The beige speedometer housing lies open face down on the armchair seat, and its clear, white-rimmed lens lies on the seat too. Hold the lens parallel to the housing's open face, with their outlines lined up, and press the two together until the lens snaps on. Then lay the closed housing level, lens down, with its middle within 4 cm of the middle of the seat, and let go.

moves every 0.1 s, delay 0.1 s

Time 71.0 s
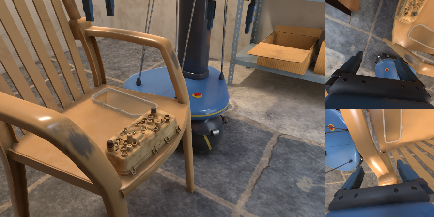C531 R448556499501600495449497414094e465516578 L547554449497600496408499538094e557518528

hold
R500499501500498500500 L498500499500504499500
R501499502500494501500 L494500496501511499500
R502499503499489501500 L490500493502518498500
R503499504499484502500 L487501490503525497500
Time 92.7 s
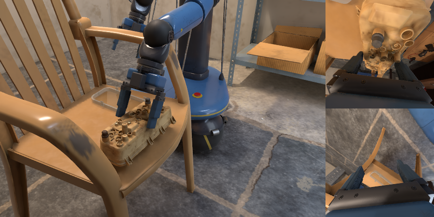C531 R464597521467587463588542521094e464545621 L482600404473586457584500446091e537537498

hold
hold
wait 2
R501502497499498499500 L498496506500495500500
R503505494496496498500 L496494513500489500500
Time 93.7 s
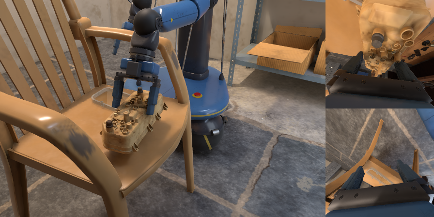C531 R465602515475583450588541525094e465545623 L480595414486586451596500472091e536541507

R498510479484493504500 L493493529500476500500
R496509479485493507500 L492494529500476500500
R497506478487493511500 L491496529500476500500
R500504477489492513500 L491497528500476500500
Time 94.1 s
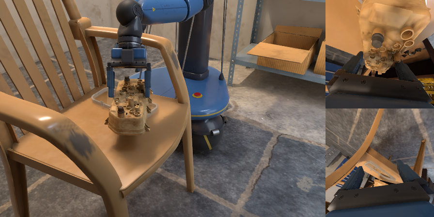C531 R464606506476568430581554524094e465545622 L477593427504586449600500508091e531541512

R503502477492491514500 L491500528501476500500
R505500477493492515500 L491501529501476501500
R507499478494492515500 L491501529500476500500
R510498478495491515500 L491501528500476500500
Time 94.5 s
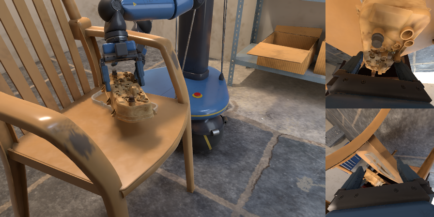C531 R466607496472553420564573525094e466547614 L473593439521586455590501544091e524539513

R512496478496491515500 L490502526500477500500
R514495478497491515500 L491503524500479500500
R515495478497492515500 L492502521500482501500
R516494479497492515500 L493501518501485501500
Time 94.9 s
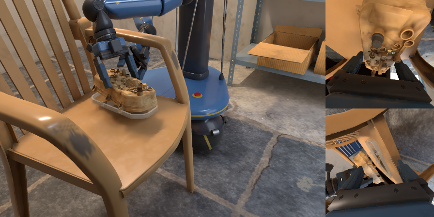C531 R471606486472542413541587528094e468548605 L469594450536586464570501571091e516535512

R517493480498492514500 L495500513501489500500
R518493481498492514500 L497500509500492500500
R516494484498492512500 L499500505
R514496487499494510500 L499499501500499500500
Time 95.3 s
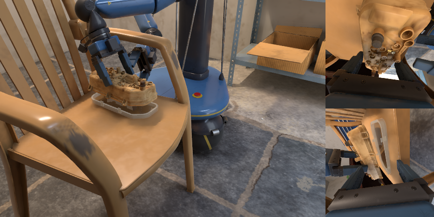C531 R478603477475533409518594529094e470548598 L467595455540587470558501581091e513533511

R510497491499496507500
R506498495499497504500
R502499498
hold
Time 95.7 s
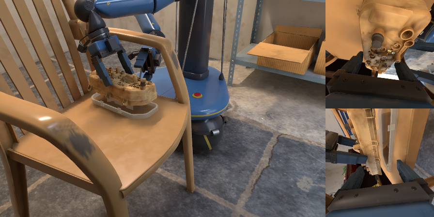C531 R482602473477529407507596528094e471548595 L467595455540587471558501582091e513532511

R500500500
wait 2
R499500498 L501503500499500501500
R499501495 L501507501498500502500
R498501491 L501509501497500502500
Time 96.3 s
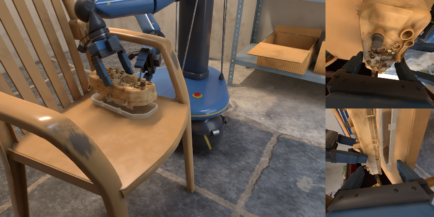C531 R482602473477529407508596528094e471548594 L468596455539587470558502582091e514533512

R497501488 L501509501496500502500
R497503487 L501509502
R497503486 L500507502498500501500
R497502486 L500505501
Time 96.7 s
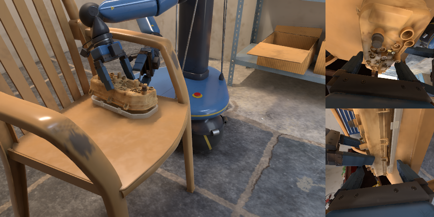C531 R480603467477529407508596528094e473548588 L468600456537586466558507581091e515535513

R497503489 L501503501
R498503493 L501501501
R498502495 L502500502
R499501497 L502499503501500499500
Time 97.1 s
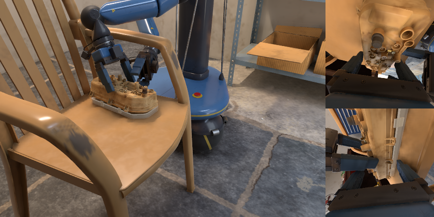C531 R479604463477529407507596528094e474547584 L468602456537586466557508581091e516535514

R498501497500500501500 L501499504
R498501496499500501500 L501500502502500499500
L501501501503500498500
R498501496498500501500 L501502501504500497500
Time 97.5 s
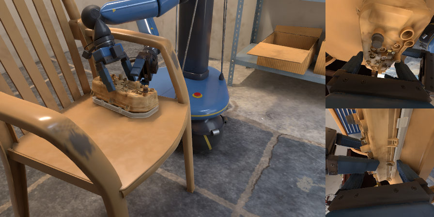C531 R479604463477529407507596528093e474547584 L469602457538587467558506581091e515535513

R497501496 L502503501505500497500
L503505502
L504506502503499498500
R497501495 L505507503
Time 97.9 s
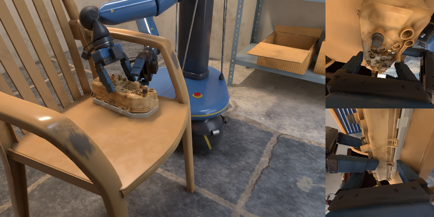C531 R479604463478529407507596528093e474547583 L468602457539587469558503581091e514534512

R497501494 L506508503
R497501493497500502500 L506510504
R496500492496500502500 L506510504
L506510504504499497500
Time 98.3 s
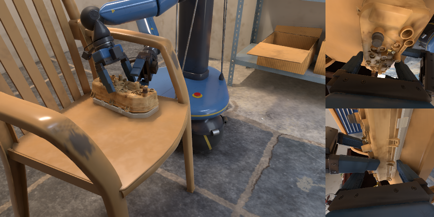C531 R479605463478528407506596528093e474547583 L469602457538587467558505581091e515534513

hold
hold
R496500493 L506511503
R497500493498501501500 L506513502
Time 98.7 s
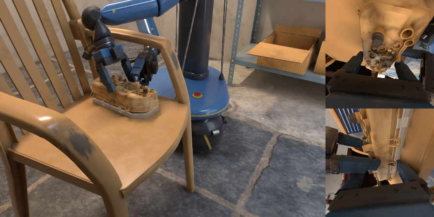C531 R479605463478528407506596528093e474547583 L469602457537587467558506581091e515535513

R497500494 L506514501
R498501496 L506515501505500497500
R498501496499500500500 L505516500504500498500
R498501496
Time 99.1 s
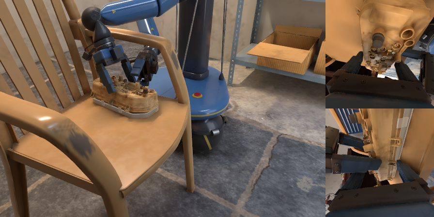C531 R479604463477528407506596528093e474547583 L469603457537587467558507581091e515535513

hold
hold
R499501500500501500500 L505516499
R500501503 L505517499503500498500
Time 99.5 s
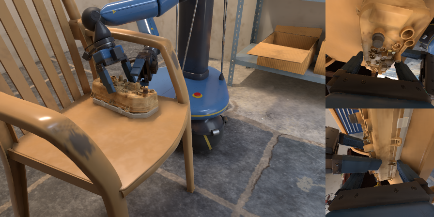C531 R479604463477529407507596528094e474547583 L469603457537587467558506581091e515534513

R502500506500500500500
R502500507 L505518499502500499500
R501501505 L505519499501500500500
R501501502 L504520499
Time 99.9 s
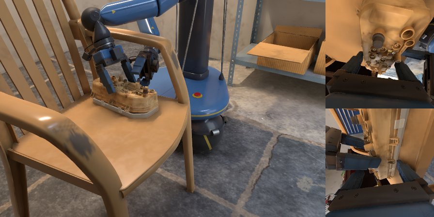C531 R480604466477529407507596528094e473548586 L469603457538587467558506581091e515534513

hold
hold
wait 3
R498503497
R497504497
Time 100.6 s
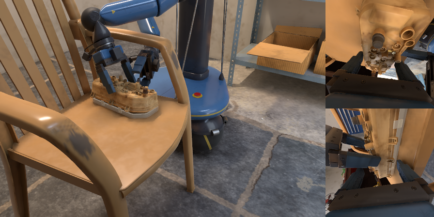C531 R480604466477529407507596528094e473548586 L469603457538586467558506581091e515534513

R498503497
hold
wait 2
L504520499501500500500
L504521499500500501500
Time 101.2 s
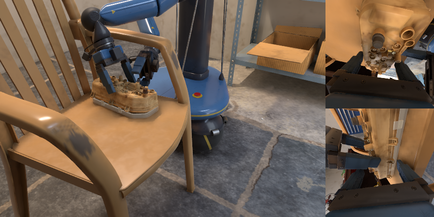C531 R480604466477529407507596528094e473548586 L469603457538586467558506581091e514534513

L503522498
L502522497500501501500
hold
hold
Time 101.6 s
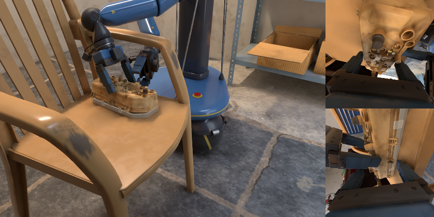C531 R480604466477529407507596528094e473547586 L469603457538586466558507581091e514534513

R499503498
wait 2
R498503495 L504518499
R497503491 L504514501501500500500
R497502490 L504510502
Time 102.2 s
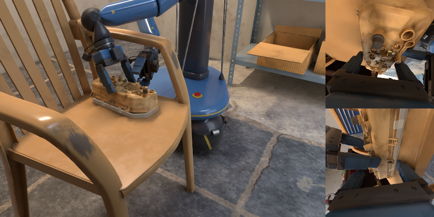C531 R479604464477529407507596528094e474547585 L468603457538586466558507581091e515534513

R497502491500500500500 L504508504
R497501491499500501500 L505508506503500499500
R496500490498501501500 L506509508503500498500
R494499488496501502500 L508511510505500497500
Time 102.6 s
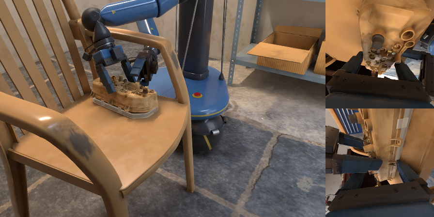C531 R479605462477530407507596529093e474547583 L469603458537586465558508581091e516535514

R493499486 L510512512
R493499485 L510513513507499496500
R493499485495501502500
hold
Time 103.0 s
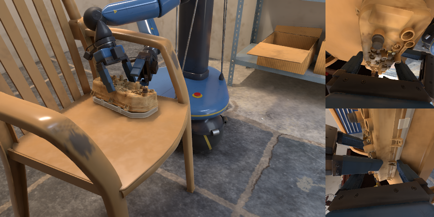C531 R479605462477529407506596529093e474547583 L469603458536586463560509580091e517536515

R492499485
R492499485
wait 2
R492499486 L510515511509497495500
R493500487 L511516510
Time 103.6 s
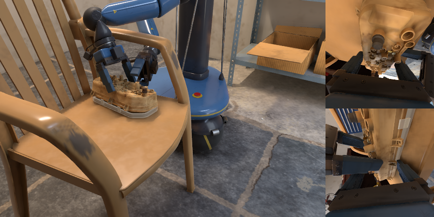C531 R479604462477529407506596528094e474547583 L468603458536586463560509580091e516535515

R493500487497502501500 L511516510
R494500488 L511516509
R494500490 L511517508
R495500491496501501500 L510517507506497497500
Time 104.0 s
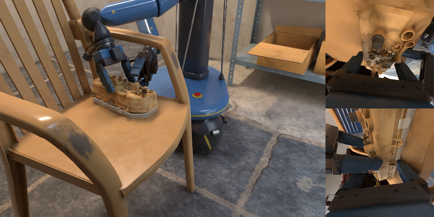C531 R479605462477530407506595530093e474547583 L468603458538586465560506580091e515534514

R496501492 L510517505
R497501494497501500500 L510517504503497498500
R498501495 L510517502502497499500
R498501496 L510517501500497500500
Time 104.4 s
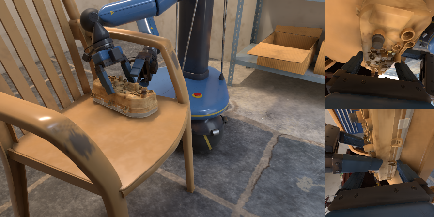C531 R479605462477531408507595530093e474547583 L468604458539586467560504580092e514533513

R499501497498500501500 L510516500
L509516498499498500500
R499502498499500500500
hold
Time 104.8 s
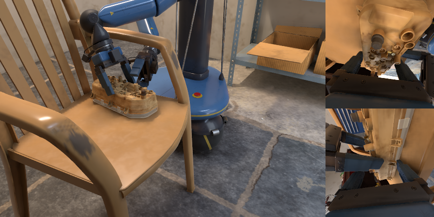C531 R479604462477530407507595529093e474547583 L468605457538587468560503580092e513533512

hold
R500502499 L508514499499499500500
R500502502 L506514498500500500500
R501502506 L506515498
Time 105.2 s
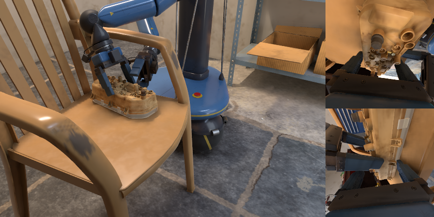C531 R479604462477529407507596528094e474547583 L468605457539587469560502580092e513533512

R503501511 L506515497
R503499514
R504497515
R504497515 L505511498
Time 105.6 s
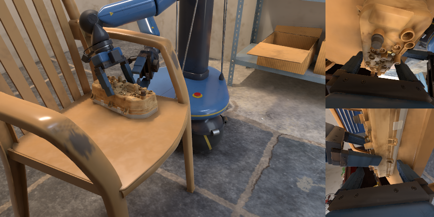C531 R480604468477529407507596528094e473548590 L468605457539587469560502580092e513532512

R503497513 L504506499500501499500
R502497509 L503502499
R501498506 L501498499501500498500
R500498503 L500495500
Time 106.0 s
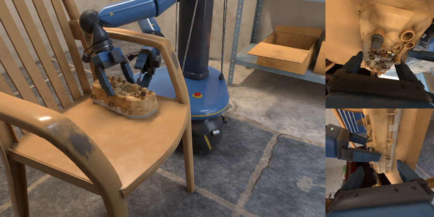C531 R482602473477529407507596528094e471549594 L468605457539587469560502580092e513533512

R500500502 L500491500
L500486500
L499483499
R500500500 L499488499
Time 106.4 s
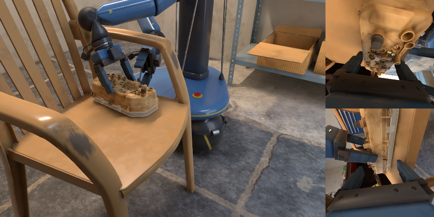C531 R482602474477529407507596528094e471548595 L468600457540587470560500580092e514533512

hold
hold
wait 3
R501499501 L500500501
R502498502
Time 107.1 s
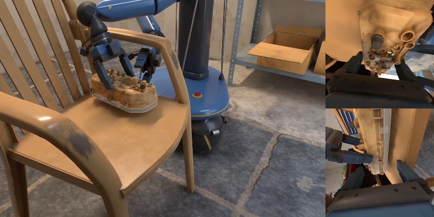C531 R481602474477529407507596528094e471548595 L468598457540587470560500580092e513533512

L500500500
hold
hold
hold
L500504501
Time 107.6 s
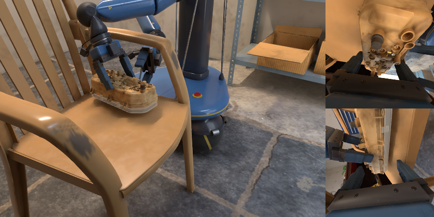C531 R482602474477529407507596528094e471548595 L468599457540587470560500580092e513533512

L500508501
L500510500
L499509499
L500506499
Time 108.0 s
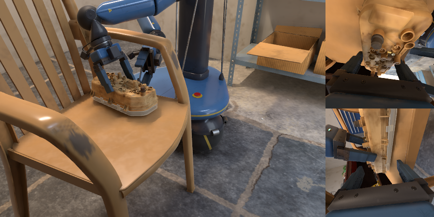C531 R482602474477529407507596528094e471548595 L468603457540586470560500580092e512532511

L500504500
L501506500499500501500
L502508499
L504510499498501502500
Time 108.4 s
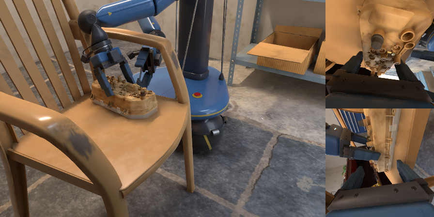C531 R482602474477529407507596528094e471548595 L468605456539587469560502580092e512532511

L505513498498501502500
L506516497497501502500
L506518497
hold
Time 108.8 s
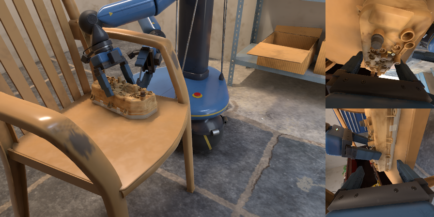C531 R482601474477529407507596528094e471548595 L468605456538587468560503580092e512532511

L506518497497500502500
hold
hold
L506519496
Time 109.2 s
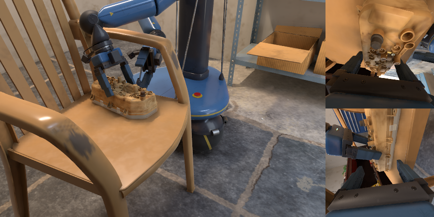C531 R482601474477529407507596528094e471548595 L468605456538587468560504580092e513532511

L506521495
hold
L506520495
L504514497498500501500
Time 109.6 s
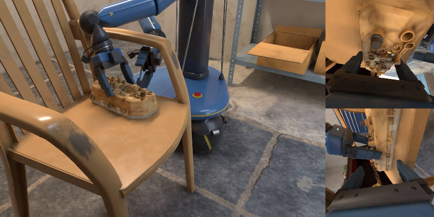C531 R482601475477529407507596528094e471548595 L468605456538587468560504580092e512532511

L502506499499500501500
L501500500
L500494501499500500500
L499489500
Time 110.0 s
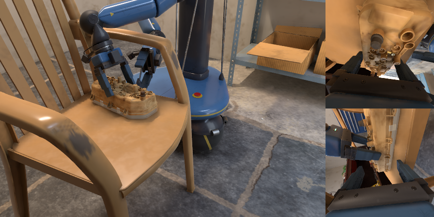C531 R482602474477529407507596528094e471549595 L468604456538587468560504580092e514534512

L499487500
R500500500 L500492500
hold
L500499500
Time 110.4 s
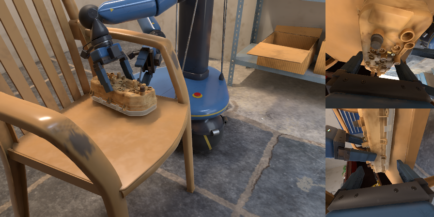C531 R482602474477529407507596528094e471548595 L467601456538587467560504580092e514534513

hold
hold
hold
L500503500
L500507500
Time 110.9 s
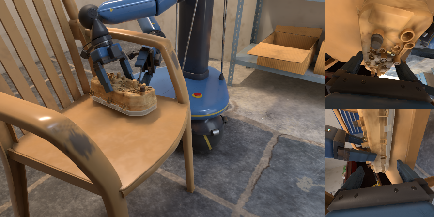C531 R482602474477529407507596528094e471548595 L467601456538587467560504580092e514534512

L501508500
L501507501
L501505501
L500503500
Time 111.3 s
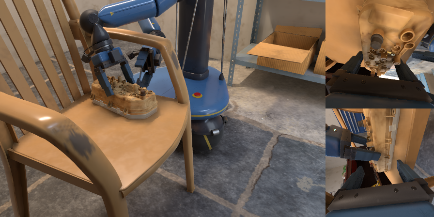C531 R482602474477529407507596528094e471548595 L468605456538587467560504580092e514533512

L500501500
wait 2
L500500500
L500499500
L502498498
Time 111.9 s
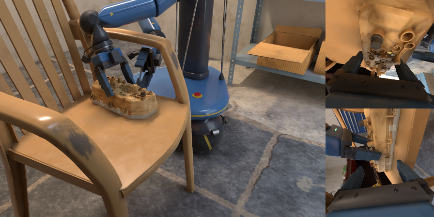C531 R482602474477529407507596528094e471548595 L468605456538587467560504580092e513533512

L505498496
L508499494
L509499494
L506499496
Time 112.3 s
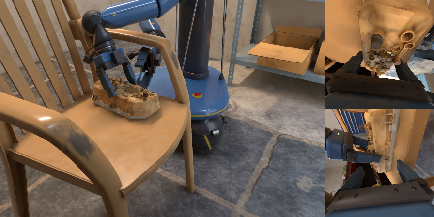C531 R482602474477529407507596528094e471548595 L471605454538587467560504580092e516535512

hold
hold
hold
L496499503
L493499505
